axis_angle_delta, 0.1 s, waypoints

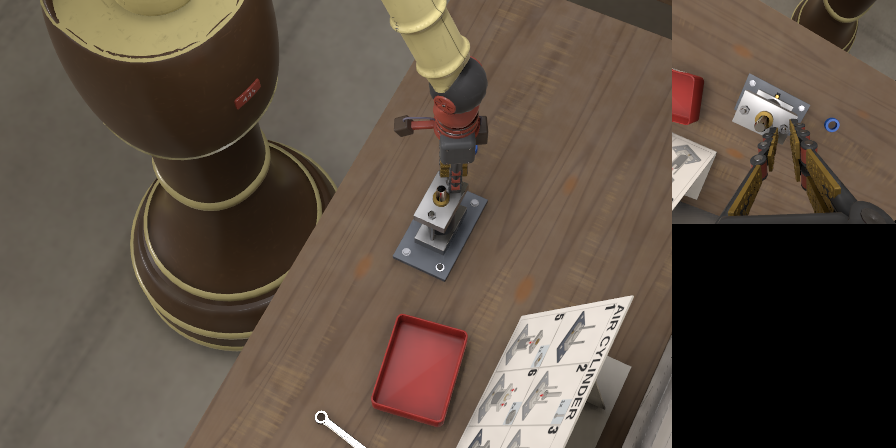R 591 89 139, 0 0 -100, -67 74 0, 18. Camera 1104 -602 1767, -34 28 -90, 75 66 -8

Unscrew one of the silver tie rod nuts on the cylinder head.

position: -0.3 0.3 0.1; rotation: 0.00 0.00 1.00 33.5; gripper: 1.1
